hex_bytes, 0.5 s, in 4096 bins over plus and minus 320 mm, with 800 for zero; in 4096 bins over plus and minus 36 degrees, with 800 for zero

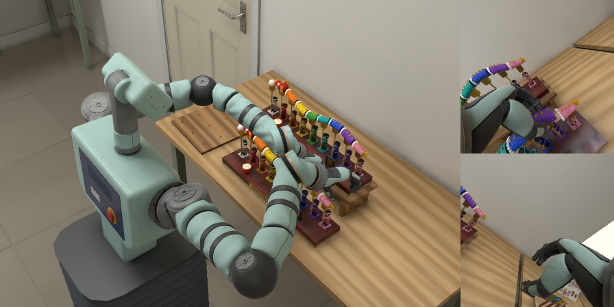R 266 1018 984, 33 94 10, 90 -34 28, 39, tips 12 14 104, 20 65 105, 6 65 105. L 232 1193 1196, 11 97 -22, -81 -4 -59, 19, tips 12 -23 104, 20 -55 105, 5 -55 105. Base. Camera 1381, -1 67 74, 100 2 0

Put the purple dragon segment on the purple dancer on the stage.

7FF7FF7FF80080080082D80080080080080080080080080080280280B800800800F23800800800800800800800800800800800800
